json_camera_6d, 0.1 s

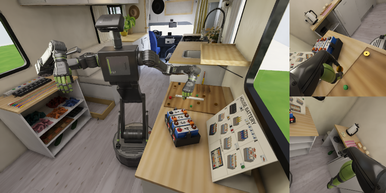R -423 -62 754, 6 83 56, 32 51 -80, 96, tips 15 -12 123, 21 106 124, 4 106 125, -13 107 122, -28 104 102. L 321 9 1043, 7 83 56, 60 -48 64, 9, tips 15 -30 124, 15 -63 125, 7 -44 63, -10 -41 57, -22 -42 51. Base. Camera 726, -7 -83 -56
{"right": {"position": [-0.423, -0.062, 0.754], "rotation": [0.944, -0.226, 0.239, 0.324, 0.512, -0.795], "gripper": 0.096, "thumb": [0.015, -0.012, 0.123], "index": [0.021, 0.106, 0.124], "middle": [0.004, 0.106, 0.125], "ring": [-0.013, 0.107, 0.122], "little": [-0.028, 0.104, 0.102]}, "left": {"position": [0.321, 0.009, 1.043], "rotation": [-0.793, -0.291, 0.534, 0.604, -0.480, 0.636], "gripper": 0.009, "thumb": [0.015, -0.030, 0.124], "index": [0.015, -0.063, 0.125], "middle": [0.007, -0.044, 0.063], "ring": [-0.010, -0.041, 0.057], "little": [-0.022, -0.042, 0.051]}, "base": [0.000, 0.000, 0.000]}

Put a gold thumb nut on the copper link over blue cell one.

{"right": {"position": [-0.423, -0.062, 0.754], "rotation": [0.944, -0.226, 0.239, 0.324, 0.513, -0.795], "gripper": 0.096, "thumb": [0.015, -0.012, 0.123], "index": [0.021, 0.106, 0.124], "middle": [0.004, 0.106, 0.125], "ring": [-0.013, 0.107, 0.122], "little": [-0.028, 0.104, 0.102]}, "left": {"position": [0.308, 0.006, 1.002], "rotation": [-0.690, -0.363, 0.627, 0.721, -0.427, 0.546], "gripper": 0.000, "thumb": [0.016, -0.043, 0.120], "index": [0.017, -0.049, 0.121], "middle": [0.007, -0.045, 0.062], "ring": [-0.010, -0.042, 0.056], "little": [-0.021, -0.041, 0.051]}, "base": [0.000, 0.000, 0.000]}
